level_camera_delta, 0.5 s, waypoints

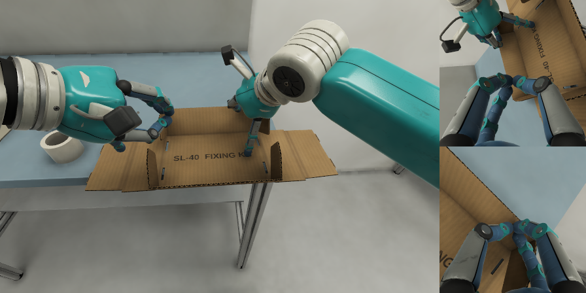R 51 261 370, -24 74 63, 97 15 19, 3, tips 0 -8 123, 9 0 124, 0 8 123, -99 0 106. L -84 178 237, 57 58 59, 41 42 -81, 4, tips 0 9 123, 9 0 124, 0 -9 123, -99 0 106. Base. Head 0 46. Camera 325, 0 72 70, 100 0 0

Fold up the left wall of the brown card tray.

R501511499504501500501t500500500i499500500m500500500r499500499 L473527430521527522499t500500499i499500500m500501499r499500499 E500500
